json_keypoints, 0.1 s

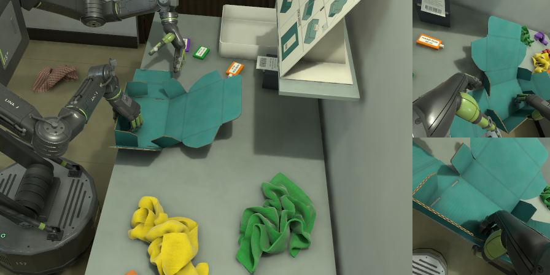R 439 -37 820, -25 1 -97, 97 -1 -25, 33, tips 15 21 125, 21 66 124, 4 71 123, -12 68 121, -28 70 109. L 548 186 918, -43 -75 -50, -85 15 51, 93, tips 15 8 124, 21 -101 126, 4 -101 125, -13 -101 122, -27 -95 107. Base. Camera 746 -1184 2028, -2 68 -74, 100 7 4
{"right": {"points": [469.6, -38.4, 936.5, 413.8, -36.5, 827.1, 464.9, -37.1, 813.8], "thumb": [15.1, 20.6, 124.5], "index": [20.7, 66.1, 123.9], "middle": [4.2, 70.8, 123.5], "ring": [-12.5, 68.5, 121.5], "little": [-28.0, 70.0, 109.4]}, "left": {"points": [600.4, 276.3, 977.7, 500.3, 195.0, 946.4, 596.4, 178.0, 888.7], "thumb": [14.9, 7.7, 124.4], "index": [20.6, -100.7, 125.7], "middle": [4.0, -100.6, 125.4], "ring": [-12.6, -101.2, 121.7], "little": [-26.6, -95.5, 106.7]}, "base": [0.0, 0.0, 0.000]}

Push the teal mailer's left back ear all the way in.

{"right": {"points": [468.2, -39.1, 926.3, 408.3, -38.0, 818.6, 462.6, -38.6, 803.2], "thumb": [15.3, 21.3, 124.7], "index": [20.7, 72.7, 125.6], "middle": [4.1, 73.0, 125.1], "ring": [-12.5, 68.4, 121.5], "little": [-27.9, 69.8, 109.3]}, "left": {"points": [600.3, 266.4, 983.5, 494.2, 198.7, 941.4, 593.5, 163.0, 900.6], "thumb": [15.0, 7.6, 124.5], "index": [20.5, -101.0, 125.7], "middle": [4.1, -100.9, 125.3], "ring": [-12.5, -101.5, 121.7], "little": [-27.5, -100.5, 104.1]}}
